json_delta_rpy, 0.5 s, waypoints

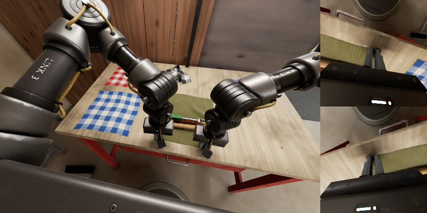R 355 -127 833, 0 0 -100, 6 100 0, 9. L 358 65 833, 0 0 -100, -8 100 0, 8. Base. Camera 125 14 1339, 63 12 -77, 18 -98 0

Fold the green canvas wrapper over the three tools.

{"right": {"position": {"x": 3.0, "y": 1.4, "z": 3.5}, "rotation": {"roll": 0.0, "pitch": 0.0, "yaw": 0.5}, "grip": 0.05}, "left": {"position": {"x": 2.4, "y": -1.0, "z": 3.6}, "rotation": {"roll": 0.0, "pitch": 0.0, "yaw": -0.5}, "grip": 0.05}, "base": {"forward": -0.1, "left": 0.0, "turn_left": 0.0}}
